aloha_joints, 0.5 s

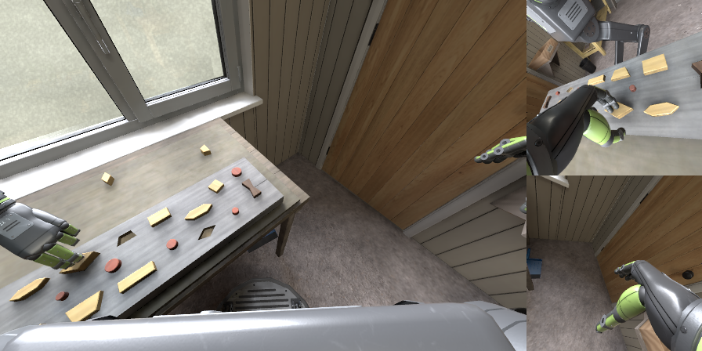R joints 114 113 -75 126 -90 91 -159, 278 -470 251, 1 0 -100, 99 -16 1, 96, tips 15 -12 123, 21 106 124, 4 106 125, -13 107 122, -28 104 102. L joints 110 103 -110 108 117 -103 -108, 226 449 88, 1 5 -100, 46 88 5, 39, tips 15 -20 124, 23 -74 125, 6 -73 125, -10 -41 63, -21 -39 57. Torso joints 333. Base. Head -2 51. Camera 95 -3 516, 63 -3 -78, -4 -100 0
[1.924, 1.797, -1.926, 1.880, 2.049, -1.806, -1.882, 0.40, 0.015, -0.020, 0.124, 0.023, -0.074, 0.125, 0.006, -0.073, 0.125, -0.010, -0.041, 0.063, -0.021, -0.039, 0.057, 1.991, 1.978, -1.311, 2.205, -1.562, 1.580, -2.770, 1.00, 0.015, -0.012, 0.123, 0.021, 0.106, 0.124, 0.004, 0.106, 0.125, -0.013, 0.107, 0.122, -0.028, 0.104, 0.102, 0.333, 0.000, 0.000, 0.000, -0.041, 0.893]

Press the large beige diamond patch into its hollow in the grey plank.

[1.880, 1.783, -1.982, 1.863, 2.024, -1.723, -1.934, 0.42, 0.015, -0.020, 0.124, 0.024, -0.075, 0.126, 0.007, -0.076, 0.126, -0.010, -0.040, 0.065, -0.021, -0.039, 0.059, 1.989, 1.968, -1.311, 2.206, -1.566, 1.581, -2.762, 1.00, 0.015, -0.012, 0.123, 0.021, 0.106, 0.124, 0.004, 0.106, 0.125, -0.013, 0.107, 0.122, -0.028, 0.104, 0.102, 0.333, 0.000, 0.000, 0.000, -0.041, 0.893]
